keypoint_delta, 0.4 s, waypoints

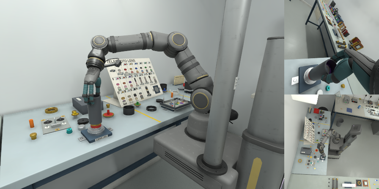R -173 171 529, 0 100 1, -17 1 -98, 41, tips 13 10 104, 20 63 106, 5 64 106. Base. Camera 314, 0 27 96, 100 -2 0

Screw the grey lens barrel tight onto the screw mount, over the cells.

R500520499497501483503500519t502523496i499488498m500491497 B500500500
